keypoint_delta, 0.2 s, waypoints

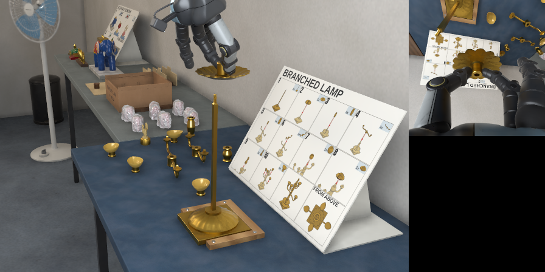R 37 197 979, 38 90 24, -50 -2 87, 17, tips 0 -21 175, 30 95 176, 0 19 177, -30 95 176. Base. Camera 522, 0 34 94, 100 -1 0

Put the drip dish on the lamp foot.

R489489452495500507512501482t500511496i500500500m500484494r500500500 B500500500
